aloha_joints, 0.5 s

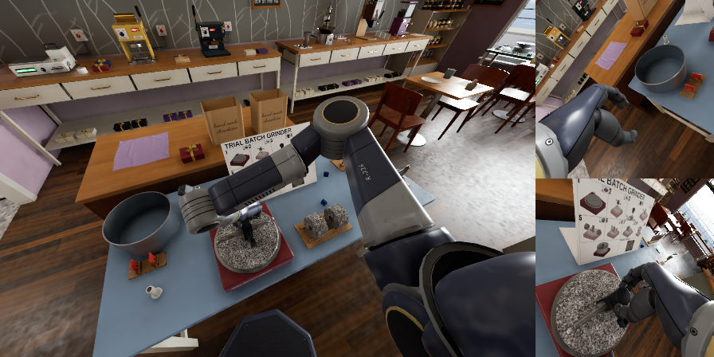R joints -3 99 -107 99 76 -102 146, 406 -5 201, 0 0 -100, 70 -72 0, 30, tips 15 24 124, 23 69 125, 6 69 125, -10 42 56, -22 42 51. L joints 95 76 -57 68 90 -90 -45, 372 600 285, -2 -1 -100, -97 25 2, 52, tips 15 -14 125, 24 -80 125, 6 -80 125, -10 -40 66, -22 -39 60. Torso joints 630. Base. Camera 111 -14 691, 67 -15 -73, -21 -98 0
[1.654, 1.322, -0.991, 1.195, 1.571, -1.563, -0.783, 0.54, 0.015, -0.014, 0.125, 0.024, -0.080, 0.125, 0.006, -0.080, 0.125, -0.010, -0.040, 0.066, -0.022, -0.039, 0.060, -0.051, 1.736, -1.875, 1.719, 1.324, -1.785, 2.544, 0.32, 0.015, 0.024, 0.124, 0.023, 0.069, 0.125, 0.006, 0.069, 0.125, -0.010, 0.042, 0.056, -0.022, 0.042, 0.051, 0.630, 0.000, 0.000, 0.000]

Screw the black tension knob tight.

[1.655, 1.322, -0.991, 1.194, 1.571, -1.564, -0.784, 0.54, 0.015, -0.014, 0.125, 0.024, -0.080, 0.125, 0.006, -0.081, 0.125, -0.011, -0.040, 0.066, -0.021, -0.038, 0.060, -0.050, 1.735, -1.875, 1.718, 1.327, -1.788, 2.540, 0.41, 0.015, 0.018, 0.124, 0.024, 0.074, 0.125, 0.006, 0.074, 0.126, -0.010, 0.043, 0.056, -0.021, 0.042, 0.051, 0.630, 0.000, 0.000, 0.000]
